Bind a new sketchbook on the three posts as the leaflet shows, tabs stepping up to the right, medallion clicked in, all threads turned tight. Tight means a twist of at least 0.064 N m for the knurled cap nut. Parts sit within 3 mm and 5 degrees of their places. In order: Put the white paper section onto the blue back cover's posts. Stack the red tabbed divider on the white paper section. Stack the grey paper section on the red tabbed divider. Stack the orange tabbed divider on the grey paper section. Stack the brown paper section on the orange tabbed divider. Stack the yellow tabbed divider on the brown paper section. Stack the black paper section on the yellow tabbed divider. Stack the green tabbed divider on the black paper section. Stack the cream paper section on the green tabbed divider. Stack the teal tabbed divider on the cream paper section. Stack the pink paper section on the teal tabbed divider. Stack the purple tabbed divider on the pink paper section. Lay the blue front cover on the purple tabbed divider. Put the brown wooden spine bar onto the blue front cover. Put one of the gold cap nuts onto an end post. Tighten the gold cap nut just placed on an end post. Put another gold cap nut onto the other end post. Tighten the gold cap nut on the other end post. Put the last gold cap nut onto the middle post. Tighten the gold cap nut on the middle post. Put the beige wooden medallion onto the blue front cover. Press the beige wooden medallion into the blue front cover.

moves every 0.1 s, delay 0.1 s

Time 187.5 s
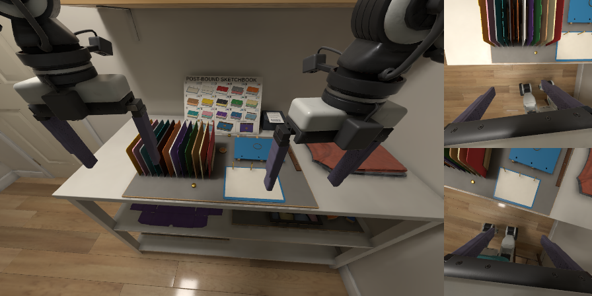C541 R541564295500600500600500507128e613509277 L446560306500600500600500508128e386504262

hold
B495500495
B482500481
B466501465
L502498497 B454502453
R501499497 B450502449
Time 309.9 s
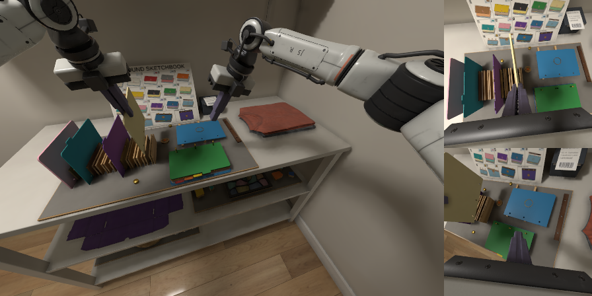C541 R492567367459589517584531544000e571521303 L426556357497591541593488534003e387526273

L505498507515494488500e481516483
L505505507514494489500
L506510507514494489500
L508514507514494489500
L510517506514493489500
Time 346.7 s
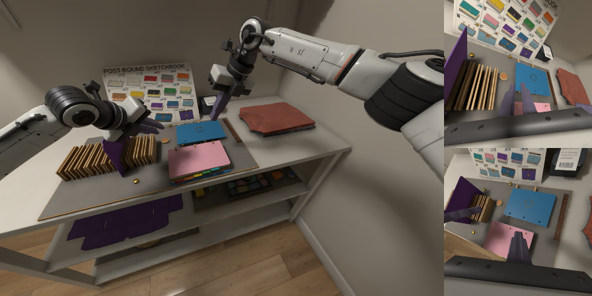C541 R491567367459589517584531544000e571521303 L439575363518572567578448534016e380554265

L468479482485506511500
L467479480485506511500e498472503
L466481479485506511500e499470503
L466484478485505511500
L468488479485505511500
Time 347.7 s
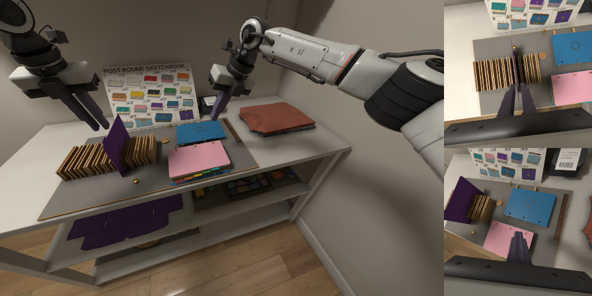C541 R492567367459589517584531544000e571521303 L408562343494598520596499529016e382531270

hold
L500500500500499500500
L500500500
L500503501
L498516508e499500499
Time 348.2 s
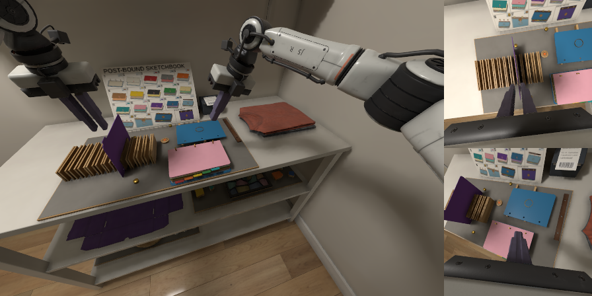C541 R492567367459589517584531544000e571521303 L408562343494598520595500530016e382531270

L496529515e499503499
L496533513
L498529508
L499517504
hold
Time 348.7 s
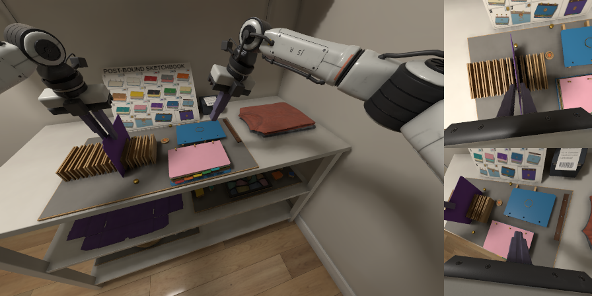C541 R492568367459589517584531544000e571521303 L407577349494598520595500530016e382534270

hold
L500500499500500500484
hold
L500500500
hold
hold
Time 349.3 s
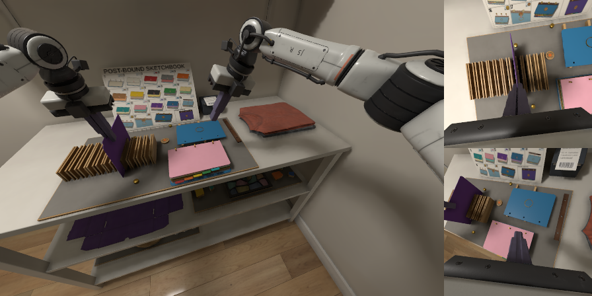C541 R492567367459589517584531544000e571521303 L406577348494598520595500530001e382535270

hold
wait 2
L500489501501500500500
L500476501503500500500
L500464501507500502500
L501457503510500502500
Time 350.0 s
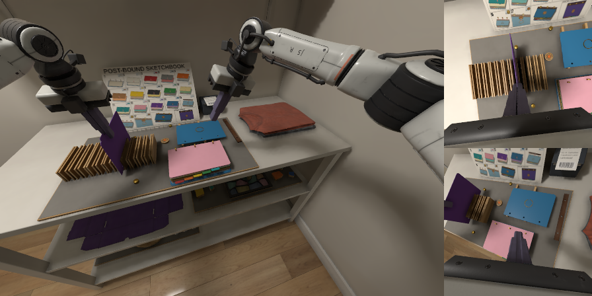C541 R492568367459589517584531544000e571521303 L406570349493597523595500530000e382531269

L505462506513497497500
L510474510515495492500
L513486511515494490500
L515495512514494489500e489506486
L516503512515494489500e488512485
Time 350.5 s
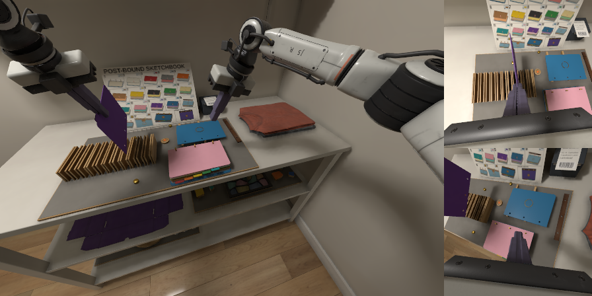C541 R492567367459589517584531544000e571521303 L411555353499588547592483535000e378531264

L516508511515493489500e488516484
L517513509515493489500e487517482
L517517507515494489500
L518518505515494489500
L518519504514493489500
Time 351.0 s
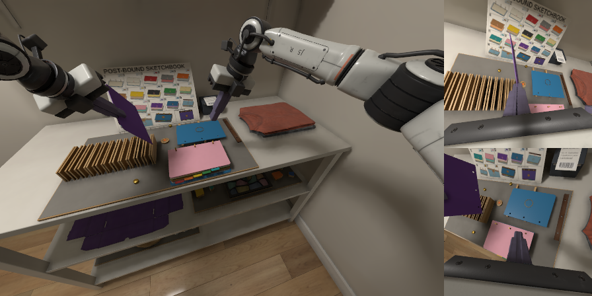C541 R491568367459589517584531544000e571521303 L420562358507571570581455537000e372541254

L519519505514493490500
L519520505515493490500
L520521505514493489500
L520521506514492489500
L522519508514491489500
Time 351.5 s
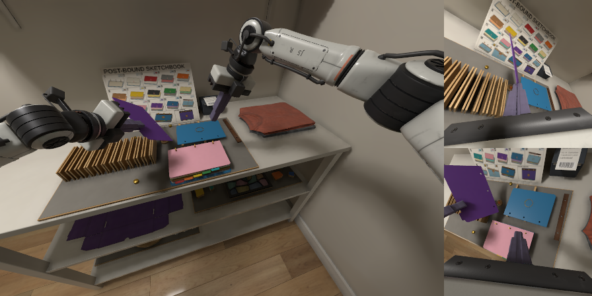C541 R492568367459589517584531544000e571521303 L431573361508548587565431532000e372552251

L525517508513490490500
L530512504513490490500e523536519
L534509499513489490500e530538521
L539506493512488490500e539541523
L542505487511487490500e548542523
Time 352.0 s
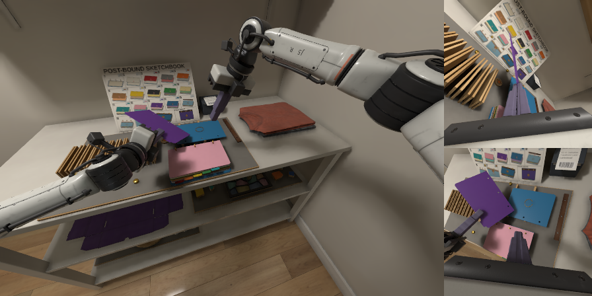C541 R492567367459589517584531544000e571521303 L447581363497525597544413523000e386573261

L544504483509486490500e556541522
L544503479508486490500e562537519
L544504477507485490500e569537510
L543505476506485490500e577541496
L541505476505485489500e581538483
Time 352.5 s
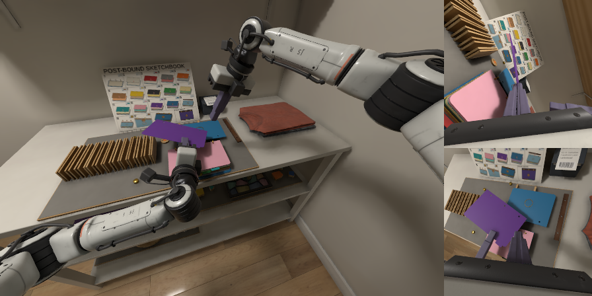C541 R492567367459589517584531544000e571521303 L471583352475512596520404518000e422595268

L538505477504485489500e580529476
L532504480504485489500e574517475
L525504484503486490500e563508476
L514507491502491494500e538504482
L504510497e513504488
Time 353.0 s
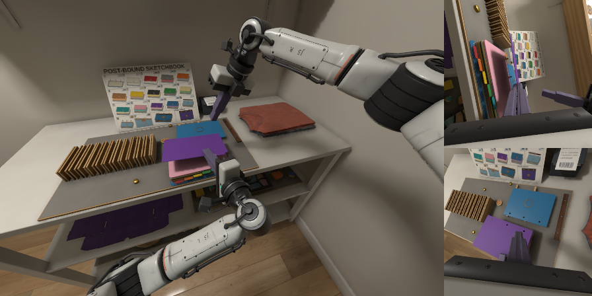C541 R491567367459589517584531544000e571521303 L488586341451514586496401514000e457604256

L500509500e500504493
L500505501
L500503501
hold
L500501500
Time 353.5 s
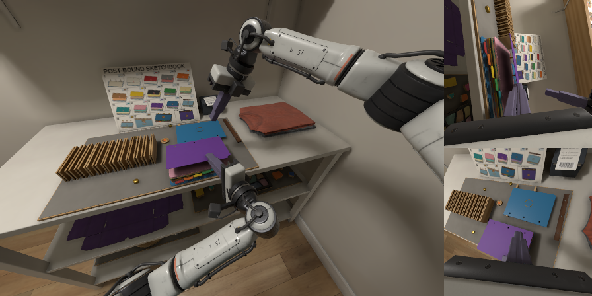C541 R492567367459589517584531544000e571521303 L488589341451514586496401513000e457605254

hold
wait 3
L501501500
L501503500
L501503500
L500503500
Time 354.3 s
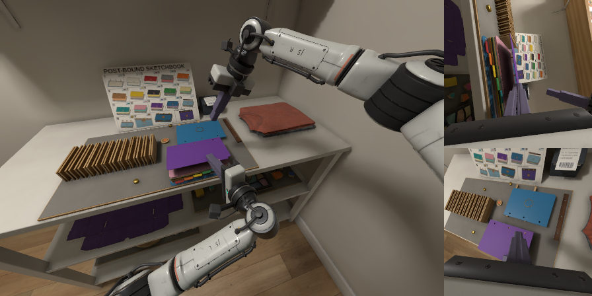C541 R492567367459589517584531544000e571521303 L489590341451514586496401513000e457605254

L500502499
L501501499
L501501499
hold
L500502499
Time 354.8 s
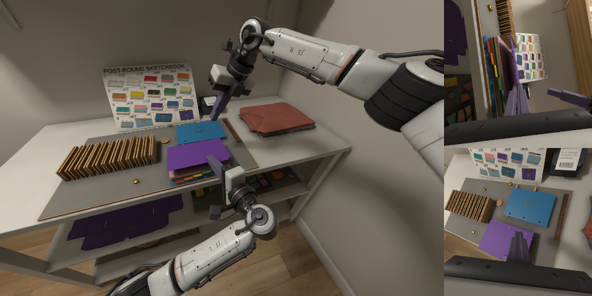C541 R492567367459589517584531544000e571521303 L489591341451513586496401513000e457605253

L500503500
L500504501
L500504501
L500503500
hold
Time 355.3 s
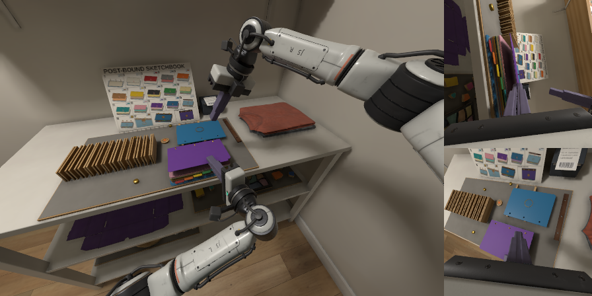C541 R492567367459589517584531544000e571521303 L489593341451513586496401513000e457605253

hold
hold
L501499501
L502496503
L502497502
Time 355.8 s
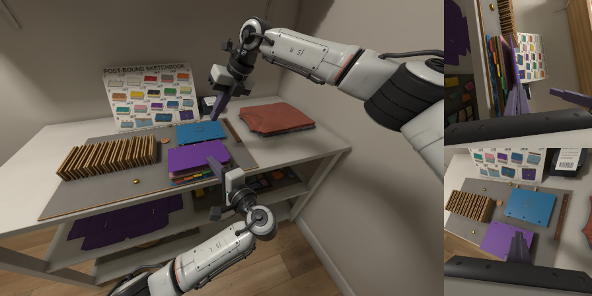C541 R492567367459589517584531544000e571521303 L489593342450514586496401513000e458605253

L501499501500501500500
L500500500
L500500499
L499500498
L499500497
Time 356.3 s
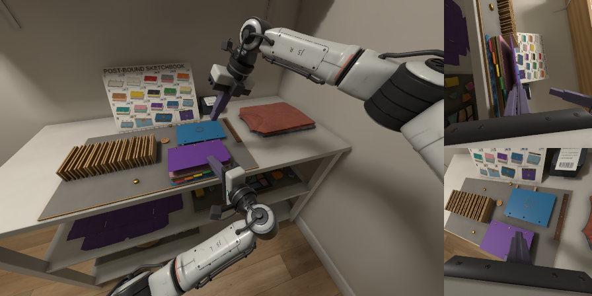C541 R492567367459589517584531544000e571521303 L489593341451514586496401514000e457605253

L498500497
L498500497
L499501498
L500501500
L501501501
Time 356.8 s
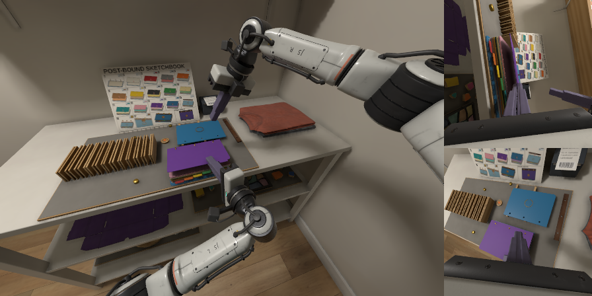C541 R492567367459589517584531544000e571521303 L489593341451514586496401513000e456606252

L501501501
L501501501
hold
hold
hold
L500500500500500500516
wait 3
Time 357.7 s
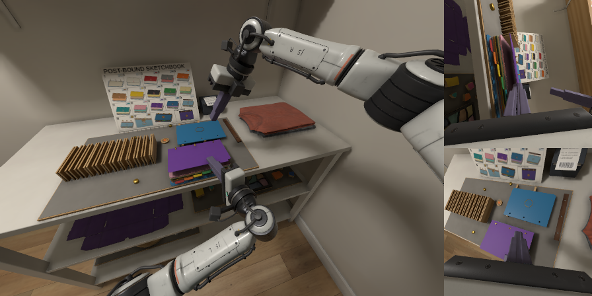C541 R492567367459589517584531544000e571521303 L489593341451514586496401513000e457606253

hold
hold
hold
hold
R512500495500501500500 L503499494e498499504
R524500490500502500500 L506499488e500498504
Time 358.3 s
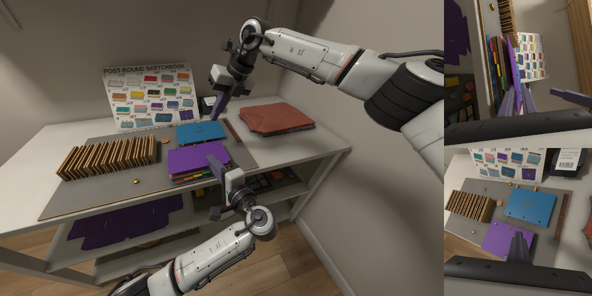C541 R492567367459589517584531544000e573521302 L489593341451514586496401514017e457605253

R536499486499502500500 L509499485e501498502
R542499483499503500500 L509499484e503499500
R546499482499504500500 L506498485e502500500
R549498481499504500500 L503497486e500500501
R550498480499504500500 L499493490e499499502
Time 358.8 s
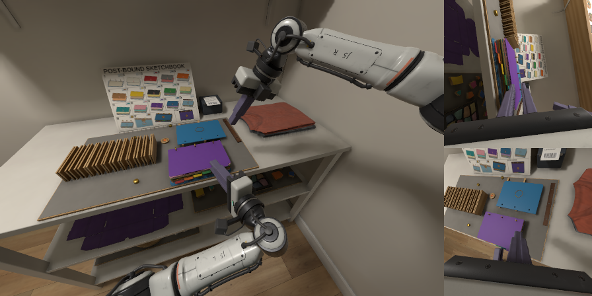C541 R514567358460589519587531538000e597522294 L493592333451514586496401513017e457605254

R550498479499505500500 L496488494500501501500e496500501
R549498479499506500500 L491483495499507503500e485507492
R549498480499506500500 L486481495498513506500e473514482
R549498480499505499500 L481480498498516507500e465515477
R550499480499505499500 L476481503499517508500e457510483
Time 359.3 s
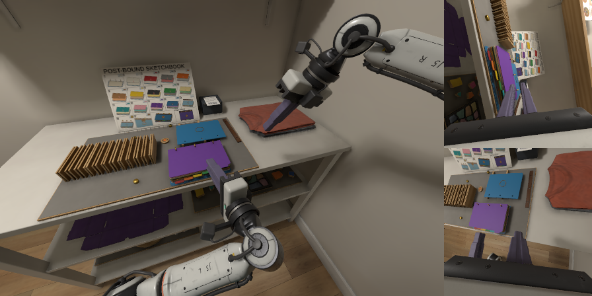C541 R541566347461589524590531529000e619524277 L488584330463514592504401516017e447609248

R550499479499505500500 L471487510498517508500e446502494
R549499479500505500500 L468493518497517508540e438494501
R546499480500505499500 L466496525497516508540e433485504
R543499481500504499500 L464499528495516509540
R537499484500503500500 L464501529494515509540
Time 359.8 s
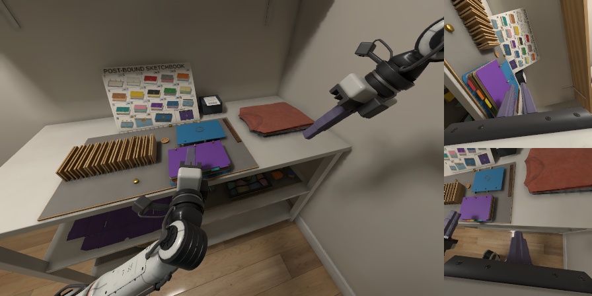C541 R567565336464589528593531520000e632530257 L471580338492516598524404517029e413604247

R529500487499503500500 L465502528493515509521
R516500493 L467502527491514509500e443457504
R505500498 L468502526490513509500e450453506
L469503522489512510500
L471503518488512510500
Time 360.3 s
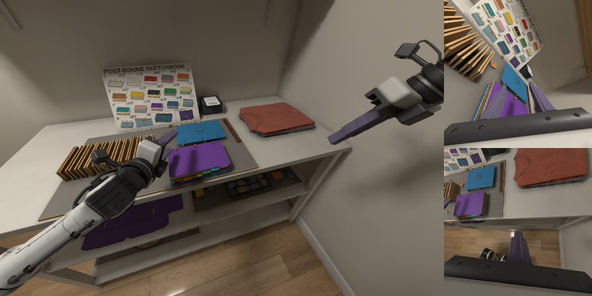C541 R578565332465589528593531517000e635532251 L453580353513531594546414522060e384582249

L472502515487511509500
L472502511486510509500
L473503507486509509500
L473504503486509509500
L472505499485509509500
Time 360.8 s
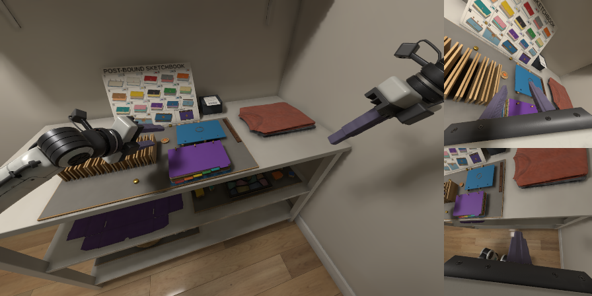C541 R578565332465589528594531517000e634531251 L437581360522556580565430531060e375564251

L472505496484509508500
L472505493485508508500
L472505490485508509500
L471506487485508509500
L471506486485508509500
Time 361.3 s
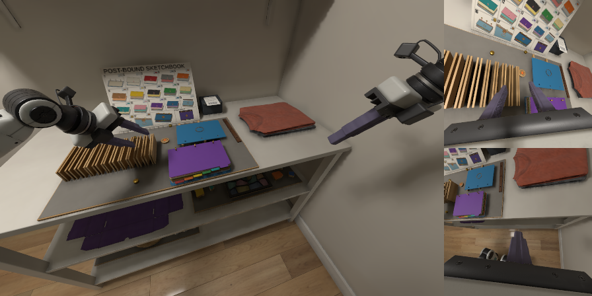C541 R578565332465589528594531517000e634531251 L421584356522579557580452536060e375555255

L471506484484508509500
L471505483484507509500
L472505482485507509500
L473505482485507509500
L475504483485507510500
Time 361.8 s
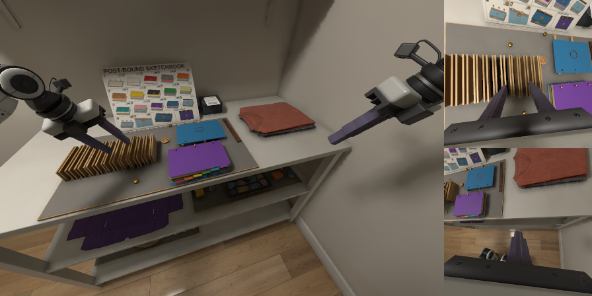C541 R578565332465589528594531517000e634531251 L405587347515595529591476534060e377550261

L477504484485507510500
L481503486485507509500
L485502488486503508500e510484516
L491501493490481505500e506485509
L496500498497458502500e502495503
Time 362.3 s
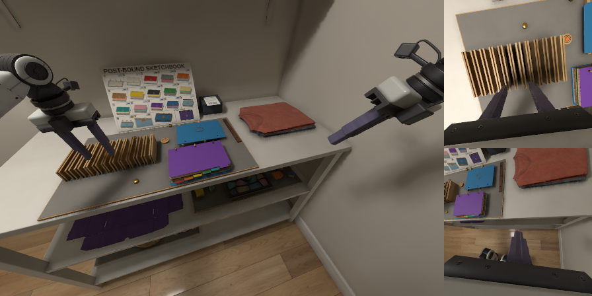C541 R578565332465589528594531517000e634531251 L395588339501600501595499531060e381543269

L500501500500447500500
L500501500500445500500e499497499
L500500500500445500500
L500499500500445500500e499497499
L501500500500445500500
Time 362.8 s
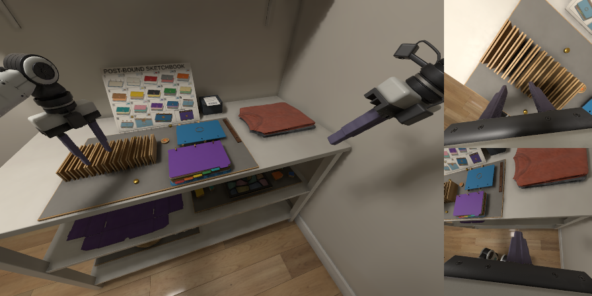C541 R578565332465589528594531517000e634532251 L395588339500600500526500597060e381543269

L500500501501448500500
L500500500501468500500
L500500500500489500500
L500500500
hold
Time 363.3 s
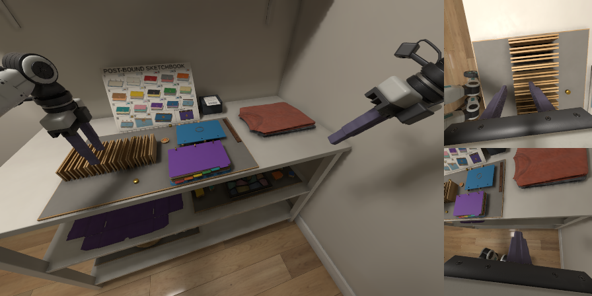C541 R578565332465589528594531517000e634531251 L395588339500600500466500594060e382543269

hold
hold
L500500500500477500500
L500500500500457500500
L500501500500469500500
L500500500500489500500
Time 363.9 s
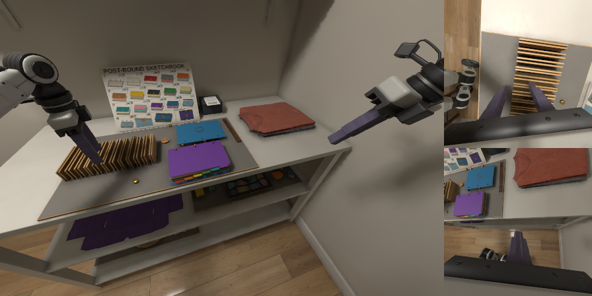C541 R578565332465589528594531517000e634531251 L395588339500600500434500575060e382544269

hold
hold
hold
B503500492
B508500479
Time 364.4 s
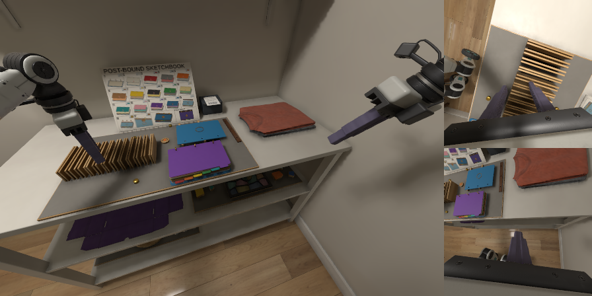C541 R578565332465589528594531517000e635531251 L395588339500600500431500572060e382544269

L501501501 B514500464
R501501500 L502501502 B519499451
B523498440
B526498433
R501500500 B527499430
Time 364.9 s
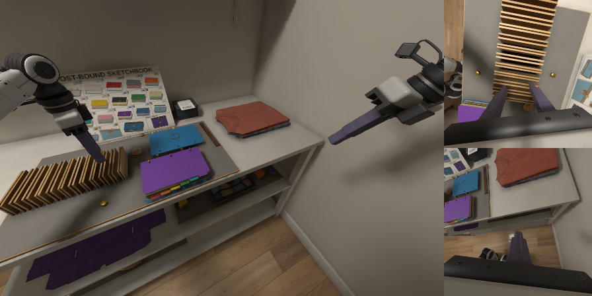C541 R578565331465589528594531517000e634531251 L395588340500600500431500572060e382544270

L500500500 B527499429
B526498432
B524498439
B520499448
B515499460
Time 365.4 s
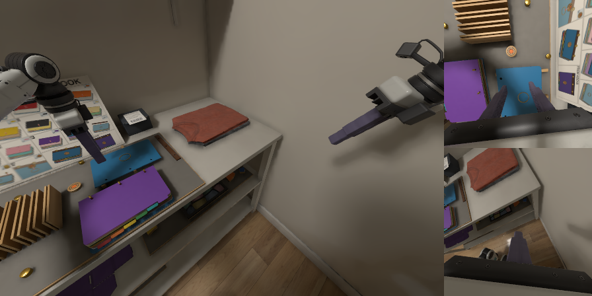C541 R578565331465589528593531517000e634531250 L395588339499600499431500572060e382544269

R499500500 B509500474
L499499499 B504500489
R498500500 L498500498
hold
R500500500 L500500500
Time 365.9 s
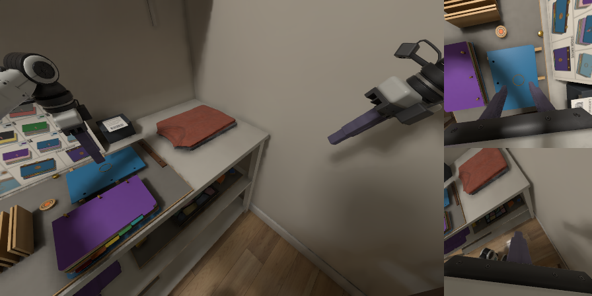C541 R577565332465589528594531517000e635531251 L395588339499600500431500572060e382544269

hold
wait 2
L498519500
L496536500500499500500
L496535500
L499523500
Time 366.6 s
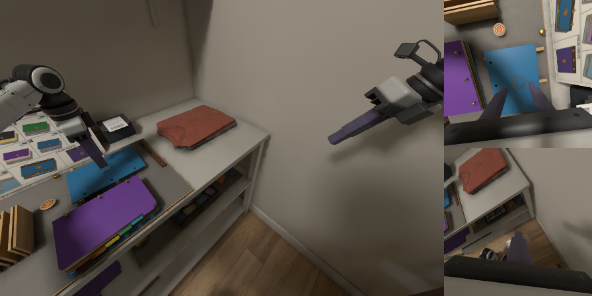C541 R578565332465589528594531517000e635531251 L394598339499600499430500572060e381549267

L501513500
L500507500
L500503500
L500503500500500500460
L500503500500500500460
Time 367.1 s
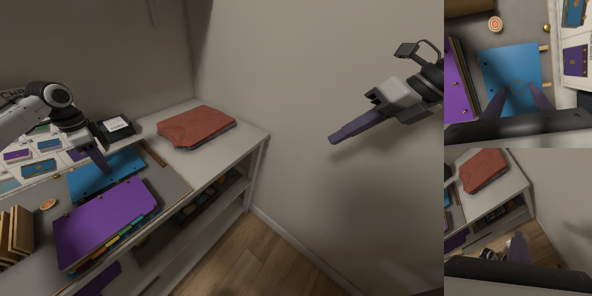C541 R577565332465589528594531517000e634531251 L394602339500600500430500572060e381550267

L500503500500500500460
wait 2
L500503500500500500460
L500503499500500500490
L500503499500500500490
L500503499500500500490
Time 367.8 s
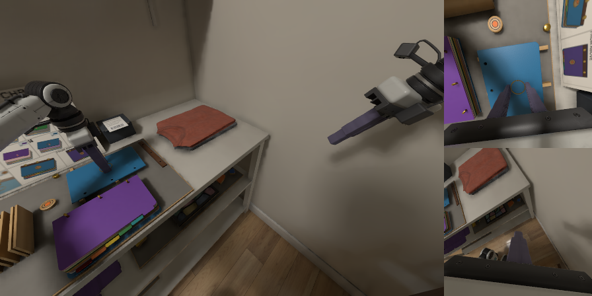C541 R577565332465589528594531517000e634531251 L394602339500600500430500572040e381551267

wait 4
L500497499
L500491499
L500481500
L500476500500501500500
L499481501502508500500
L499490501504515501500
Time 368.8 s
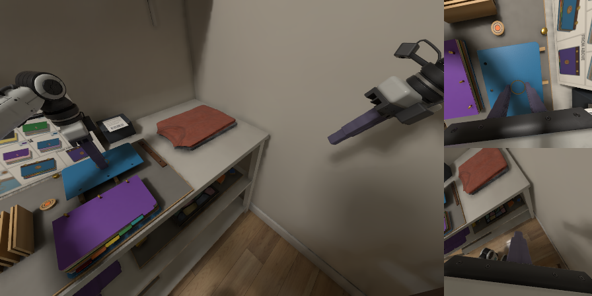C541 R578565332465589528594531517000e634531251 L393595339500600501432499573040e381548267

L499494499505518501500
L501495495504518501500
L503495490502518501500e490495487
L505495487501519500500e491496488
L508495483501519500500e491499487
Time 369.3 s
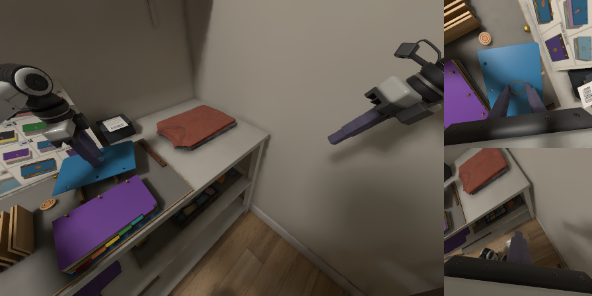C541 R578565332465589528594531517000e634531251 L394591336499600508461493592040e376546261

L510496479500519501500
L513497476500519501500
L516498474499518500500
L517500471499518500500
L519500470499519500500
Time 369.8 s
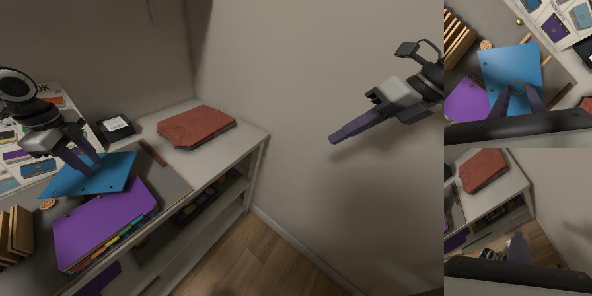C541 R578565332465589528594531517000e634531251 L401590324501600509496491600040e371546252

L520500469499519500500
L521501469499519501500
L522502470499519502500
L523502470499519502500
L522502471499519501500
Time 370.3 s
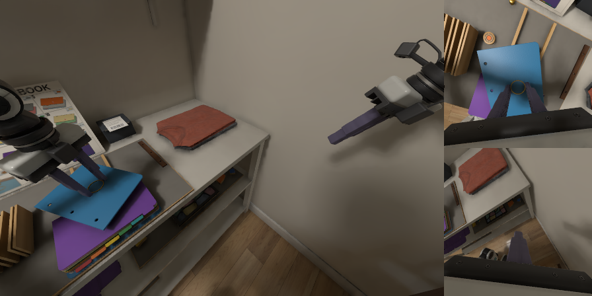C541 R578565332465589528594531517000e634531251 L413590307501600508532492594040e368546245

L522501473499519501500
L522500476499518501500
L522498478498518500500
L521495480497519500500e502497507
L519492483497519500500
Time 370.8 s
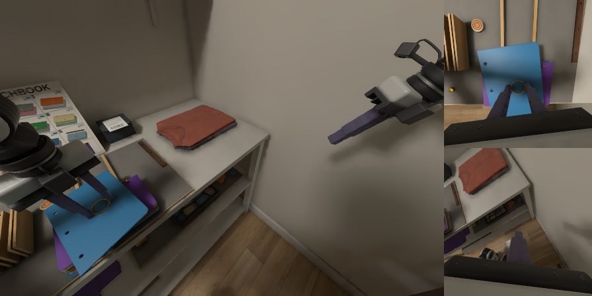C541 R577565332465589528594531517000e634531251 L424590293502600506563495577040e368546245

L516489488496518501500
L513488492496518502500e507492519
L507492496497518502500e504488512
L502496499499521501500e500488502
L500499500500534500500
